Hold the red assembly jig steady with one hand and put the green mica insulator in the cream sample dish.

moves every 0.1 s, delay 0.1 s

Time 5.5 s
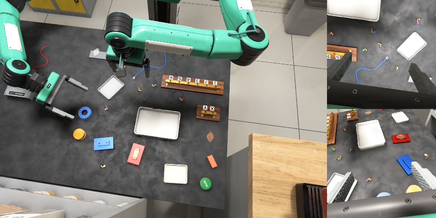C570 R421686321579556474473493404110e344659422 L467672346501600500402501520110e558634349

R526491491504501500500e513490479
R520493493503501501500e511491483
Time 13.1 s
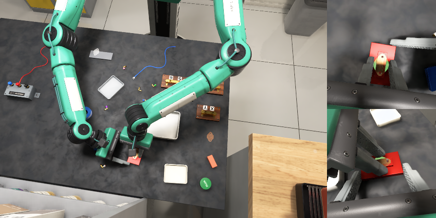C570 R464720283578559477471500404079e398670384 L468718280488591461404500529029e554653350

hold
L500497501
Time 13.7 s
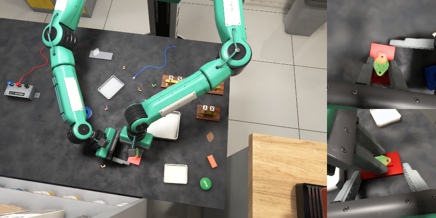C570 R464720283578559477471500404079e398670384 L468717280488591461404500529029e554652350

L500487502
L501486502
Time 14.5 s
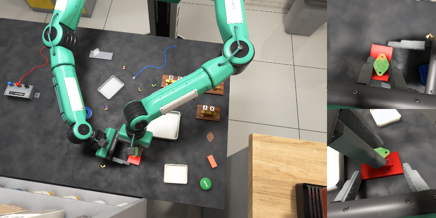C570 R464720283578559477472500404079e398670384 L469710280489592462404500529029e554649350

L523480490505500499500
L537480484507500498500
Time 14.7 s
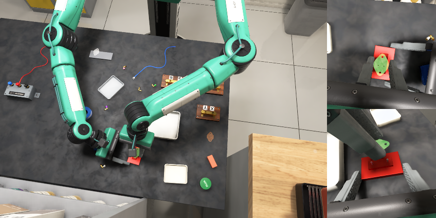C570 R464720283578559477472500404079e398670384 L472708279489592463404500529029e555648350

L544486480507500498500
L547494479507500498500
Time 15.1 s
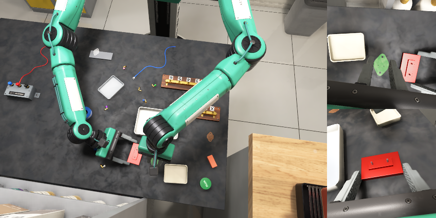C570 R464720283578559477472500404079e398670384 L491703269492596474404500529029e561644350

L540511482506500498500
L533515486505499498500
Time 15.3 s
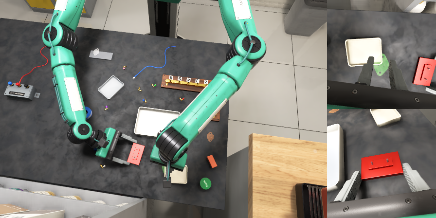C570 R464720283578559477472500404079e398670384 L501705264494598480404500529029e561644350

L521514492504499498500
L510510496502500499500
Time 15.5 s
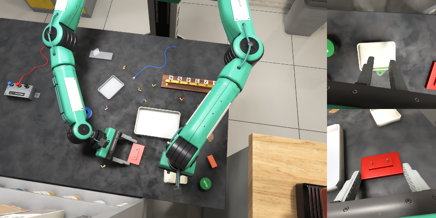C570 R465720283578559477472500404079e398670384 L507708261495599484404500528029e560646350

L503505500
hold
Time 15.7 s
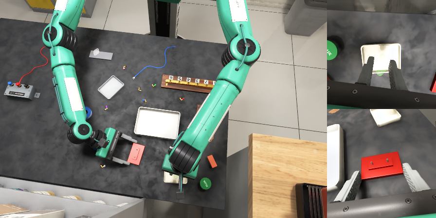C570 R465720283578559477472500404079e397670384 L509711261495599485404500528029e558647350

hold
hold
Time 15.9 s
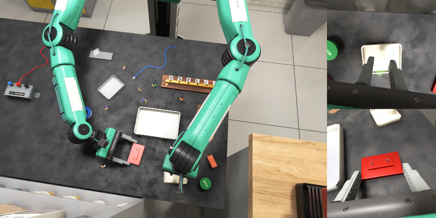C570 R465720283578559477472500404079e397670384 L509711261496599485404500528029e558647350

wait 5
L499503502
L498507503
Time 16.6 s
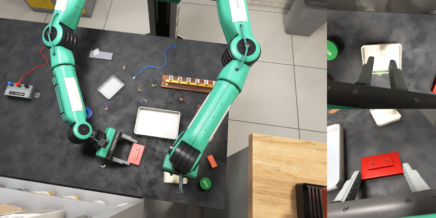C570 R465720283578559477472500404079e397670384 L509711261496599485404500528029e558647350

L498512503
L498515503
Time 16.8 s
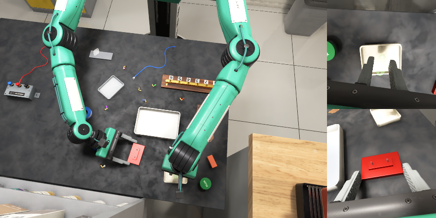C570 R465720283578559477472500404079e397670384 L508713261496599485404500528029e558648350

L499514502
L500511502
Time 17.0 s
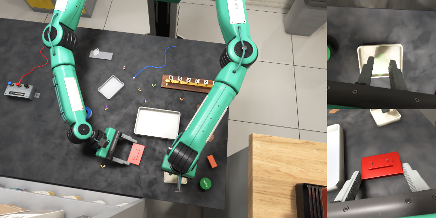C570 R465720283578559477472500404079e397670384 L508717261496599485404500528029e557650350

L500507502
L500504502
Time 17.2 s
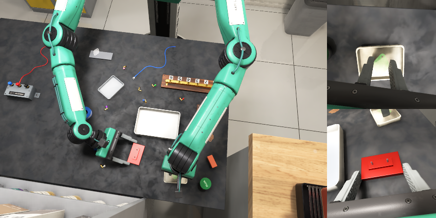C570 R465720283578559477472500404079e398670384 L508719261496599485404500528029e556651350

hold
hold
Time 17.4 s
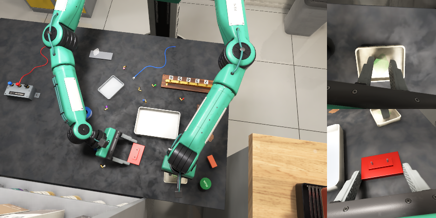C570 R465720283578559477472500404079e397670384 L508720261496599485404500528029e556652350

hold
R500498502500500500517 L500499501500500500511
hold
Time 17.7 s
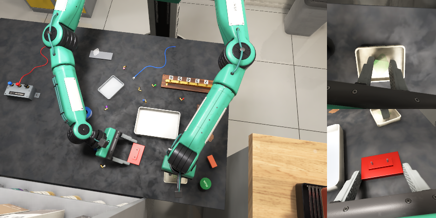C570 R465720283578559477472500404079e397670384 L508720261496599485404500528029e556652350

hold
R500499501 L500498502
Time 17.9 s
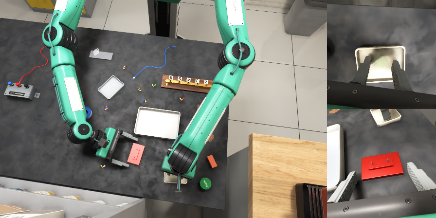C570 R465720283578559477472501404096e397670384 L508720261496599485404500528040e556652350

R499495502 L500494502
R497487503 L500487502
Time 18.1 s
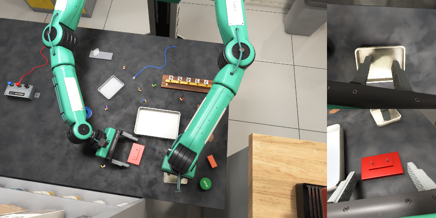C570 R465720283578559477472501404096e397670384 L508720261496599485404500528040e556652350

R493473504 L500473502
R488458505 L500457502
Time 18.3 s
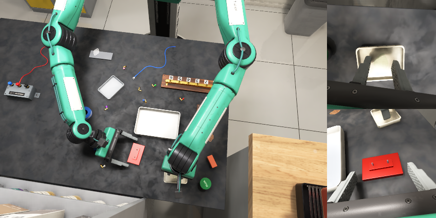C570 R464718283578559477472501404096e396669384 L508718261496599485404500528040e556651350

R487450506e479476501 L500450502
R488452506e483475499 L500453503
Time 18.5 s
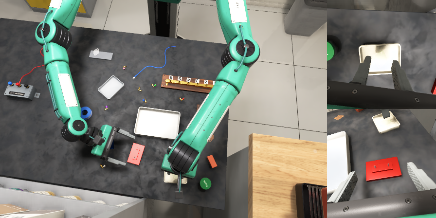C570 R462710284578559477471500404096e391666385 L508710261496599485404500528040e558647350

R490463504 L500463502
R494476503 L500476501
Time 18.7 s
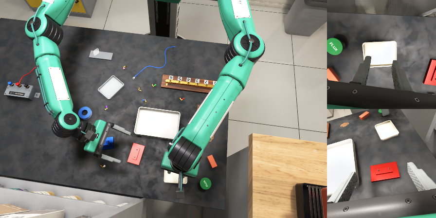C570 R459699285578559477471500404096e386660386 L508699261496599485404500528040e559642350

R497487502 L500487501
R499494501
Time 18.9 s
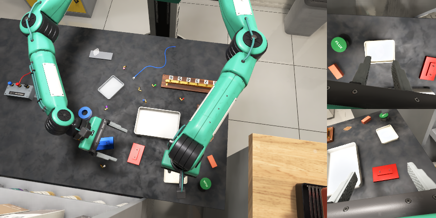C570 R458694285578559477471500404096e384657386 L508694261495599485404500528040e559639350

hold
hold
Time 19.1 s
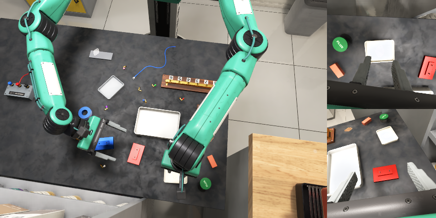C570 R457693285578559477471500404096e383657386 L508692261496599485404500528040e559638350

R500499502
hold
hold
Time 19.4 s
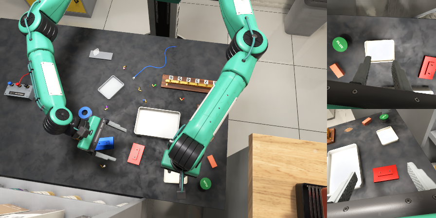C570 R457693285578559477472500404096e384657386 L508693261496599485404500528040e559638350

hold
R499499502
hold
R500499502
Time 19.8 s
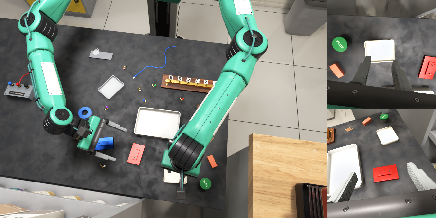C570 R457693285578559477472500404096e383657386 L508693261496599485404500528040e559638350

hold
hold
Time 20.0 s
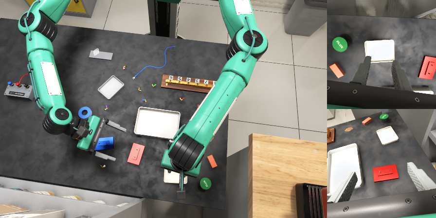C570 R457693285578559477471500404096e383657386 L508693261496599485404500528040e559639350

hold
hold
